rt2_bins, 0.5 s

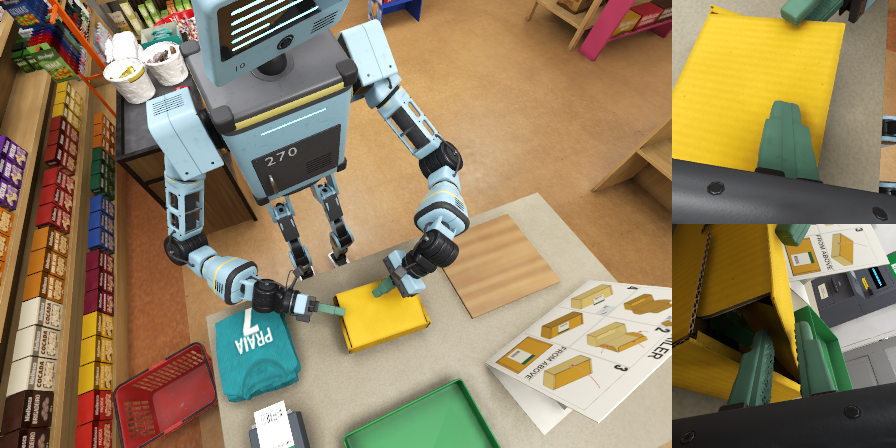R 494 -87 101, 59 79 -18, 33 -4 94, 19. L 503 23 127, -6 -71 -71, -100 8 1, 0. Base. Camera 719 -142 951, -48 17 -86, 45 89 -8

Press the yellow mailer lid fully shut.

0 133 53 141 127 150 120 212 124 129 108 128 128 128 254 128 128 128
